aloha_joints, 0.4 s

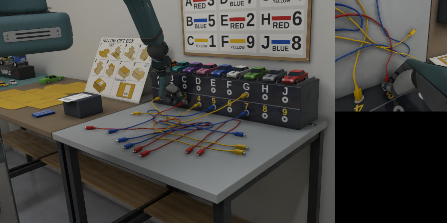R joints -34 79 71 7 -114, 614 324 38, 75 -16 -64, -46 57 -68, 0, tips 25 40 123, 15 61 127, 6 45 63. Torso joints 809. Base. Camera -28 -909 407, 41 87 -28, 89 -44 -7
[-0.587, 1.375, 1.241, 0.129, -1.984, 0.00, 0.025, 0.040, 0.123, 0.015, 0.061, 0.127, 0.006, 0.045, 0.063, 0.809, 0.000, 0.000, 0.000]

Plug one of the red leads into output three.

[-0.586, 1.373, 1.257, 0.091, -1.863, 0.11, 0.016, 0.029, 0.124, 0.015, 0.065, 0.125, 0.006, 0.044, 0.069, 0.809, 0.000, 0.000, 0.000]
